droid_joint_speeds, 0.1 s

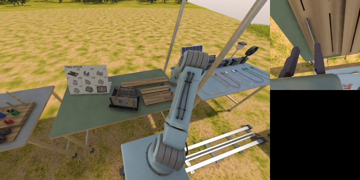R joints 36 44 2 97 -15 46 50, 505 -310 111, -1 0 -100, 100 -8 -1, 36. Torso joints 573. Base. Camera 18 164 742, 67 -18 -72, -26 -97 0

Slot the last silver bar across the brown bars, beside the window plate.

[0.25, 0.31, 0.03, -0.29, -0.04, -0.01, -0.36, 0.50, 0.000, 0.000, 0.000, 0.00]
